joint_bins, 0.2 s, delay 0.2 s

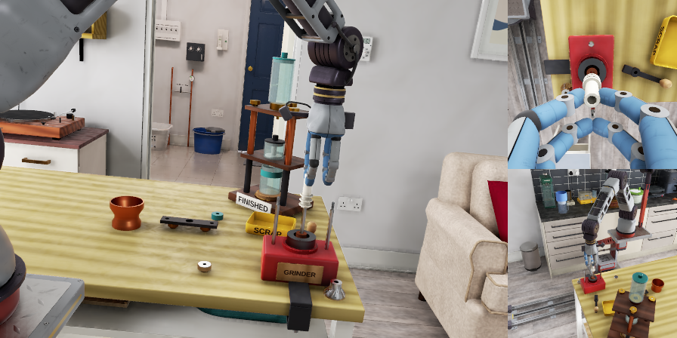R joints 48 37 87 0 55 -49, 643 -469 211, 1 -1 -100, 100 1 1, 10, tips 19 -13 146, 18 13 146, -18 6 144, -18 -6 144. Torso joints 507. Base. Camera -230 -342 454, 96 0 -26, 3 -100 10

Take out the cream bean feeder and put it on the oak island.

127 123 122 127 140 122 0 128 128 128 128 128 128 128 128 128 128 128 128 128 128 128 128
